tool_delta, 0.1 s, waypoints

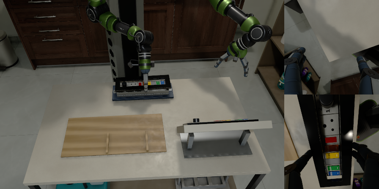R -2 878 944, 0 100 0, -5 0 100, 97, tips 0 -57 146, 12 57 147, -12 57 147. L 435 804 950, 0 100 0, -90 0 43, 126, tips 0 75 145, 12 -74 147, -12 -74 147. Base. Camera 1762, -1 72 70, 100 2 0

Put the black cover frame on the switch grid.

R505503501511499500485t500533498i500472500m500473500 L500500500500500500500 B500500500
